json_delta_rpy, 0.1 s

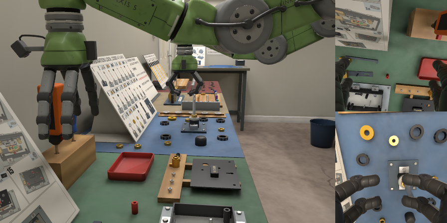R 476 -155 119, 0 -2 -100, -89 -46 1, 30, tips 18 -23 130, 18 23 131, -18 23 131, -18 -23 130. L 344 436 178, 0 0 -100, 54 -84 0, 126, tips 18 74 147, 18 -74 147, -18 -74 147, -18 74 147. Base. Camera -80 744 306, 56 -80 -23, -82 -58 -1

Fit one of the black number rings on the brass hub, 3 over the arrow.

{"right": {"position": {"x": 13.7, "y": 2.8, "z": -15.2}, "rotation": {"roll": 0.3, "pitch": 0.2, "yaw": 0.3}}}
